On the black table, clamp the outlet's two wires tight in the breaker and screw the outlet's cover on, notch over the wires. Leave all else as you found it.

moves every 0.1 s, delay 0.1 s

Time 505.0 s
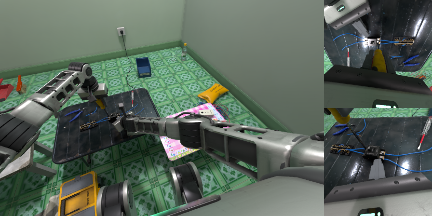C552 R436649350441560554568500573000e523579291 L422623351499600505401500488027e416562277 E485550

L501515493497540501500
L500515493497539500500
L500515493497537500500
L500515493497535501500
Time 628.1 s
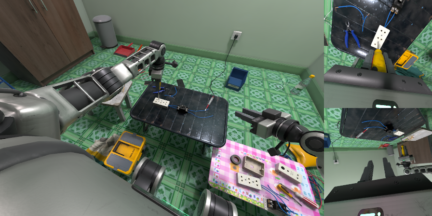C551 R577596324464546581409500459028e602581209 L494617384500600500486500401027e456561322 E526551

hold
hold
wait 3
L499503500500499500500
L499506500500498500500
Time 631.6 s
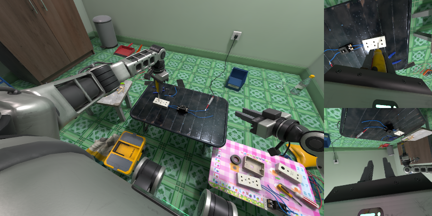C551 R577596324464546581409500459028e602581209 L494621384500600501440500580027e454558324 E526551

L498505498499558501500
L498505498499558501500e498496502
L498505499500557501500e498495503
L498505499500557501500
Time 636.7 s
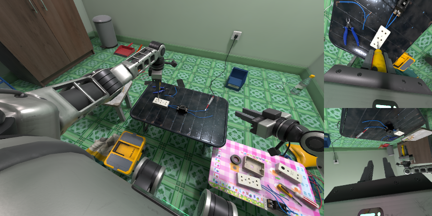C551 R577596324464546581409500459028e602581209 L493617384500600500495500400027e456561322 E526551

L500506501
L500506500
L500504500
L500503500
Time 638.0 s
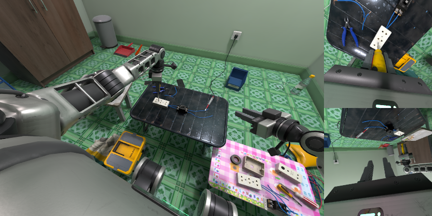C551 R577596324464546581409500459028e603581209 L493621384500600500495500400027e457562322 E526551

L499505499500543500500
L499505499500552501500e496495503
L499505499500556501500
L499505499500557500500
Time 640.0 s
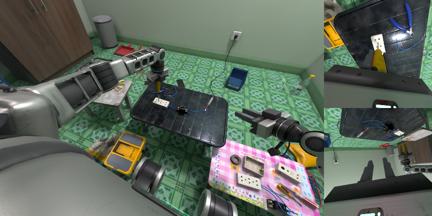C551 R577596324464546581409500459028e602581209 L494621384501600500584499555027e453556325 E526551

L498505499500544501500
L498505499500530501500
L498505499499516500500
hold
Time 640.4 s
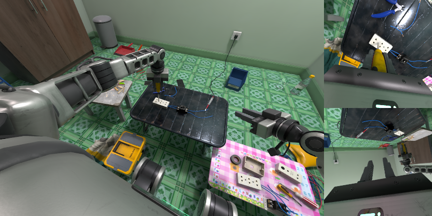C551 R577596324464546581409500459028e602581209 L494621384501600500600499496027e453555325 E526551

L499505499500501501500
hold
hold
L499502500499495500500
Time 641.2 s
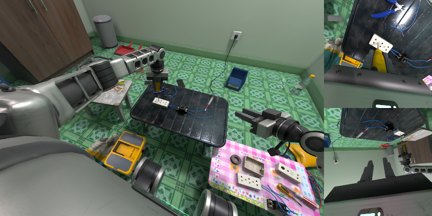C551 R577596324464547581409500459028e602581209 L493620384500600499600500495027e453554325 E526551

L500490500500475500500e495495502
L500494500500461500500e498499500
L500497500500450500500e500501499
L500500500500445500500
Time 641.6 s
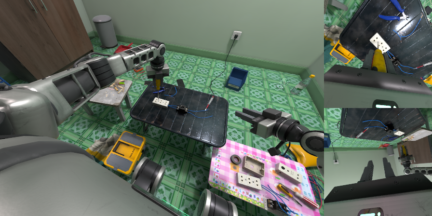C551 R577595324464546581409500459028e603581209 L494616384500600500597500523027e452553326 E526551

L500501500500444500500
L500501499500444500500
L501499500500444500500
L501499500500444500500
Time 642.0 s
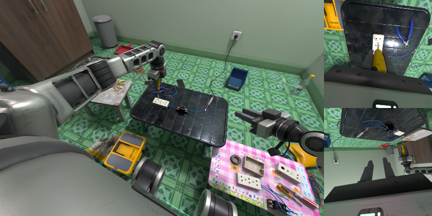C551 R577596324464546581409500459028e602581209 L493617384500600500539500592027e452555325 E526551

L500500500499444500500
L500500500500444500500e501501501
L500500500500444500500
L499499501500444500500
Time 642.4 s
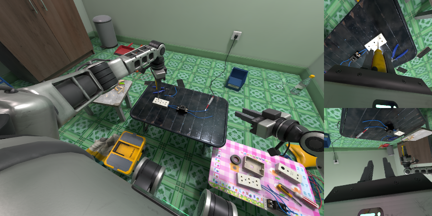C551 R577596324464547581409500459028e602581209 L494617384500600500456500590027e452556325 E526551

L500500500500444500500
L500500500500444500500
L500500500500445500500
L500500500500444500500
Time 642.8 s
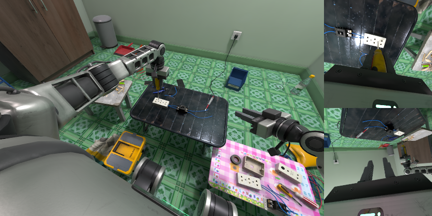C551 R577596324464546581409500459028e602581209 L493616384500600501403500525027e453558324 E526551

L500500500500444500500
L500500500500444500500e502502499
L500501500500444500500
L500501500500444500500
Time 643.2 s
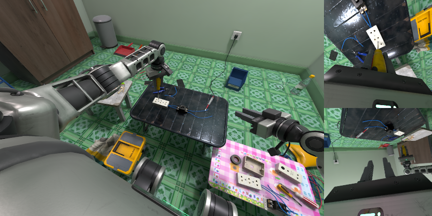C551 R577596324464546581409500459028e602581209 L493616384500600500412500452027e454559323 E526551

L500501499500446500500
L499501500500456500500
L500501500500469500500
L500501500500483500500
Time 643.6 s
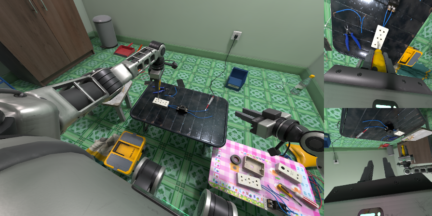C551 R577596324464546581409500459028e602581209 L493617384500600500482500402027e456561322 E526551

hold
hold
hold
hold
hold
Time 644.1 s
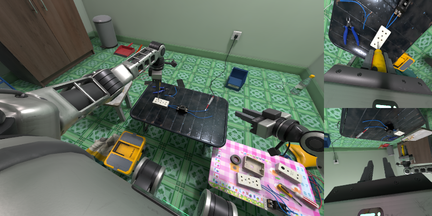C551 R577596324464546581409500459028e602581209 L493617384500600500496500400027e457562322 E526551

hold
L500502500500499500500
L500505500500498500500
L500506500500498500500
L500505500
L500503500
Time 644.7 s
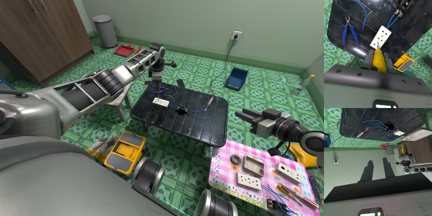C551 R577596324464546581409500459028e602581209 L493619384500600500499500400027e457562322 E526551

L500502500
L500501500
L500501500
L500501500
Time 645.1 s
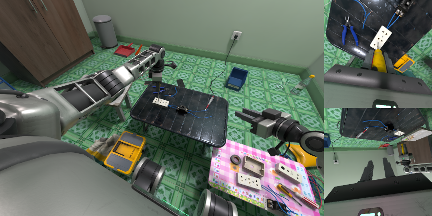C551 R577596324464546581409500459028e602581209 L493620384500600500499500400027e457562321 E526551

L500501499
hold
hold
hold
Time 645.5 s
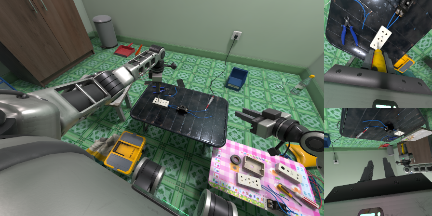C551 R577596324464546581409500459028e602581209 L493621384500600500499500400027e457562321 E526551

L499502500500514500500
L499504499500531500500e496498502
L500504499500544500500e495496503
L500504499500553500500
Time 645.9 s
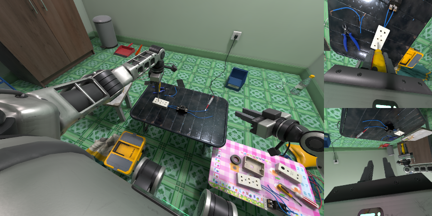C551 R577596324464546581409500459028e602581209 L493621384500600501468501405027e456562322 E526551

L500504499499557501500
L500504499499557501500
L499504498499557500500
L499504498499558500500
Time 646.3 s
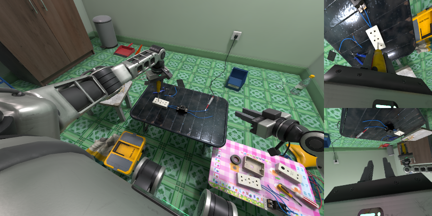C551 R577596324464546581409500459028e602581209 L493621384500600501408500461027e455560323 E526551

L500504498499558500500
L500504499499558501500
L499504499500558500500
L499504498500558500500
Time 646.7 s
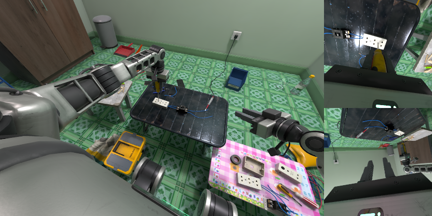C551 R577596324464546581409500459028e602581209 L494621384500600500411500546027e455559323 E526551

L499504498500557501500e498496503
L500504499500557501500e499495503
L499504499499558501500e501496502
L499504499499558501500
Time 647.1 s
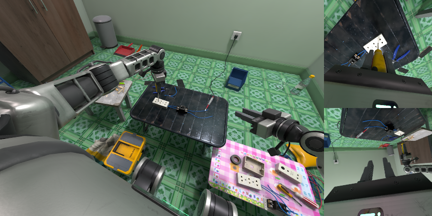C551 R577596324464546581409500459028e602581209 L493621384501600501468500595027e453557324 E526551

L499504499500558500500
L499504499500558500500
L499504499500558501500
L499504499500557501500
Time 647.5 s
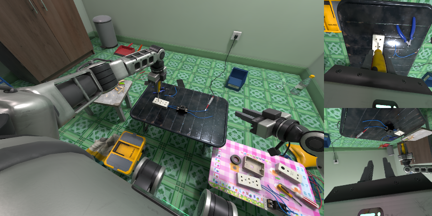C551 R577596324464546581409500459028e603581209 L493621384501600500561500579027e453556325 E526551

L499505499500557500500
L499505499500556500500
L499504499500545500500
L499504499500531500500
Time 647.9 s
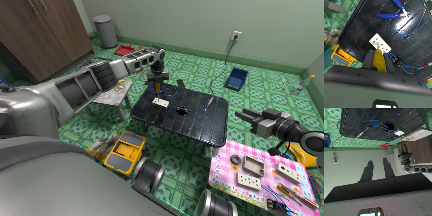C551 R577596324464546581409500459028e602581209 L493621384500600500600500508027e453555325 E526551

L499504499500516500500
hold
L500504499500501501500
hold
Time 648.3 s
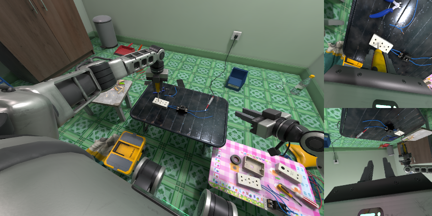C551 R577596324464546581409500459028e602581209 L493621384501600500599499488027e452555325 E526551

hold
L499502500499496500500
L500499501499492500500
L500496501500493500500
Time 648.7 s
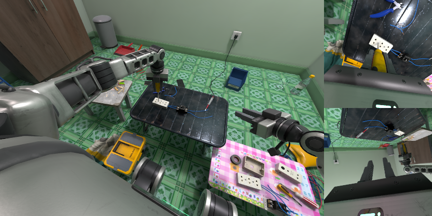C551 R577596324464546581409500459028e602581209 L493621384500600500600500491027e452555325 E526551

L500492501500495500500
L500489501500489500500e496493503
L501489500500478500500
L500494499500464500500
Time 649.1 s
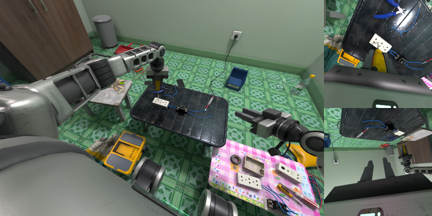C551 R577596324464546581409500459028e603581209 L493617384500600500600500508027e452553326 E526551

L500498500500454500500
L500500500500450500500
L500500500500449501500
L500500500500449500500
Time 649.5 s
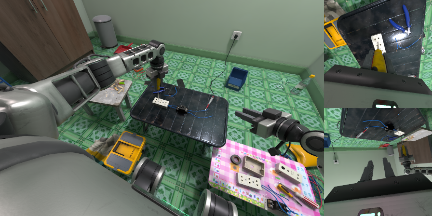C551 R577595324464546581409500459028e603581209 L493616384500600500572500570027e451554326 E526551

L501500500500449500500
L500500500500449500500
L500500500500449500500e501500500
L500500500500448500500
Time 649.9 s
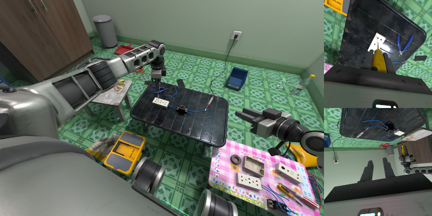C551 R577595324464546581409500459028e603581209 L493616384500600500501500600027e452555325 E526551

L500500500500448500500
L500501500500449500500
L500500500500449500500
L500500500500449500500
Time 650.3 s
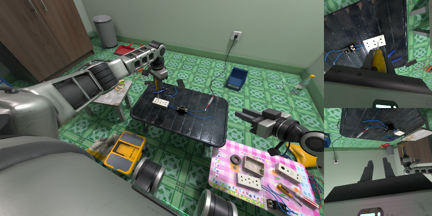C551 R577596324464547581409500459028e602581209 L493617384500600500430500571027e453557324 E526551

L500501500500450500500
L500501500500459500500
L500501500500471500500
L500501500500485500500
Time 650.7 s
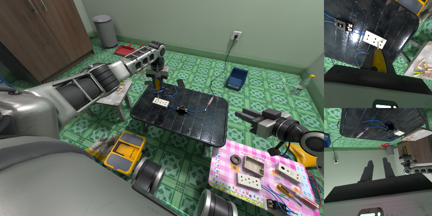C551 R577596324464546581409500459028e602581209 L493617384500600500401500512027e454558324 E526551

hold
L500500500500499500500
hold
hold
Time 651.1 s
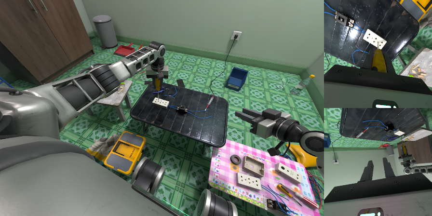C551 R577596324464546581409500459028e602581209 L493617384500600500400500503027e454559323 E526551

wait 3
L500503500
L499506500500499500500
L499506500
L500504500
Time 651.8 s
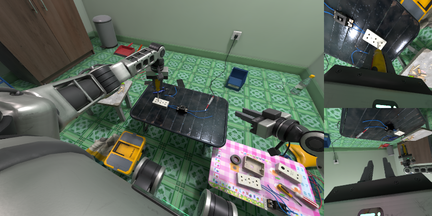C551 R577596324464546581409500459028e602581209 L493619384500600500400500502027e454559323 E526551

L501503500
L501502500
L500501500
L500501500
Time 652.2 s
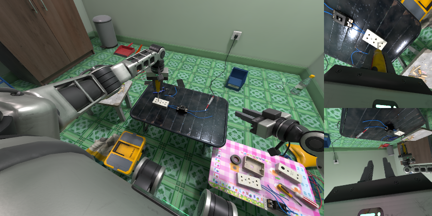C551 R577596324464546581409500459028e602581209 L493620384500600500400500502027e455559323 E526551

hold
L500501499
hold
hold
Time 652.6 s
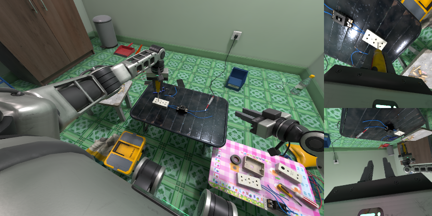C551 R577596324464546581409500459028e602581209 L493621384500600500400500502027e455560323 E526551

hold
L499502499500514500500
L499504498500530500500
L499507497500542500500e496499502
L499510496499551500500e496498501
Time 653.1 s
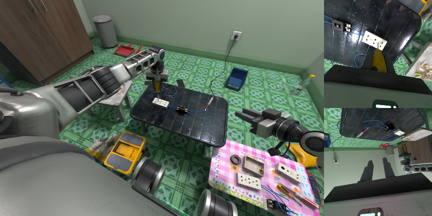C551 R577596324464546581409500459028e602581209 L493621384500600501402500517027e454560323 E526551

L498513496499554500500
L498516494499554501500
L498518493499549501500
L497521493498541501500
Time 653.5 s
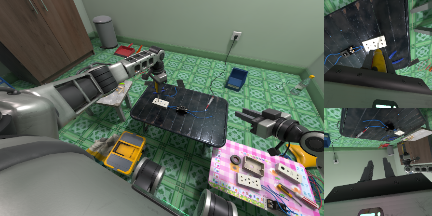C551 R577596325464546581409500459028e602581209 L493621384501600502449499586027e452559324 E526551

L496524492498531501500
L496527491497523501500
L496527492497518501500
L496527492497515501500
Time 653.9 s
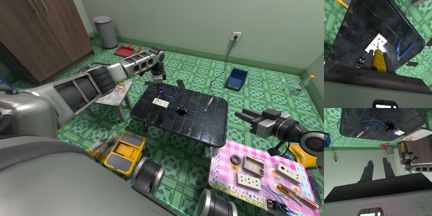C550 R577596325464546581409500459028e602581209 L493621383501600503492497600027e451559324 E526551

L496527492497512501500
L496527492497511501500
L496527492496509501500
L496527492496508501500
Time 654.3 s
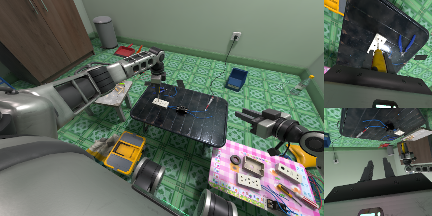C550 R580597323465546582408500461028e604583208 L497623383501600503516497599027e453560325 E526551

hold
hold
hold
L496527492497498501500
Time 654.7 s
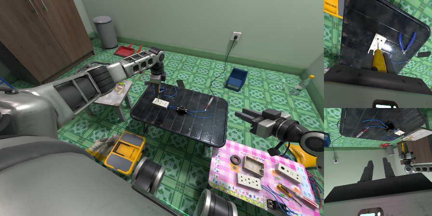C550 R577595325464546581409500459028e602581210 L493621383501600503520497598027e451558324 E526551

L496526492497494501500
L497520495497493501500
L498514498496493501500
L499508500497493501500
